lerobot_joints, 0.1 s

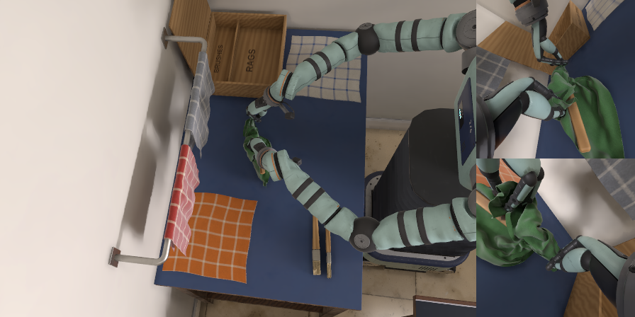R joints 63 29 -47 70 57 -75 58, 653 -103 70, 0 0 -100, 98 17 0, 0, tips 10 46 102, 17 34 102, 0 48 108. L joints 60 22 -38 67 68 -58 -9, 651 28 81, 28 -2 -96, -51 84 -17, 0, tips 11 -32 105, 19 -41 105, 2 -40 106. Torso joints 236. Base. Camera 519 560 1364, 13 -37 -92, -99 -12 -9
{"right_j1.pos": 63.4, "right_j2.pos": 28.8, "right_j3.pos": -46.7, "right_j4.pos": 69.9, "right_j5.pos": 57.1, "right_j6.pos": -74.8, "right_j7.pos": 58.4, "right_grip.pos": 0, "right_thumb_x.pos": 10.3, "right_thumb_y.pos": 46.1, "right_thumb_z.pos": 102.2, "right_index_x.pos": 17.2, "right_index_y.pos": 34.3, "right_index_z.pos": 102.1, "right_middle_x.pos": 0.4, "right_middle_y.pos": 47.8, "right_middle_z.pos": 108.2, "left_j1.pos": 60.1, "left_j2.pos": 21.8, "left_j3.pos": -37.5, "left_j4.pos": 66.6, "left_j5.pos": 67.9, "left_j6.pos": -58.0, "left_j7.pos": -9.3, "left_grip.pos": 0, "left_thumb_x.pos": 11.4, "left_thumb_y.pos": -32.3, "left_thumb_z.pos": 105.2, "left_index_x.pos": 19.3, "left_index_y.pos": -40.6, "left_index_z.pos": 105.0, "left_middle_x.pos": 2.4, "left_middle_y.pos": -40.2, "left_middle_z.pos": 106.4, "t1.pos": 236.2, "forward.pos": 0.0, "left.pos": 0.0, "turn_left.pos": 0.0}

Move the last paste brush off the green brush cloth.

{"right_j1.pos": 63.4, "right_j2.pos": 28.8, "right_j3.pos": -46.7, "right_j4.pos": 70.1, "right_j5.pos": 57.1, "right_j6.pos": -75.1, "right_j7.pos": 58.6, "right_grip.pos": 0, "right_thumb_x.pos": 16.4, "right_thumb_y.pos": 69.9, "right_thumb_z.pos": 87.8, "right_index_x.pos": 14.9, "right_index_y.pos": 21.2, "right_index_z.pos": 94.1, "right_middle_x.pos": 4.0, "right_middle_y.pos": 30.4, "right_middle_z.pos": 98.6, "left_j1.pos": 60.7, "left_j2.pos": 20.4, "left_j3.pos": -37.6, "left_j4.pos": 63.1, "left_j5.pos": 67.1, "left_j6.pos": -55.6, "left_j7.pos": -11.5, "left_grip.pos": 0, "left_thumb_x.pos": 14.1, "left_thumb_y.pos": -45.9, "left_thumb_z.pos": 100.6, "left_index_x.pos": 17.0, "left_index_y.pos": -32.2, "left_index_z.pos": 101.2, "left_middle_x.pos": 4.0, "left_middle_y.pos": -34.5, "left_middle_z.pos": 103.4, "t1.pos": 236.2, "forward.pos": 0.0, "left.pos": 0.1, "turn_left.pos": 0.0}
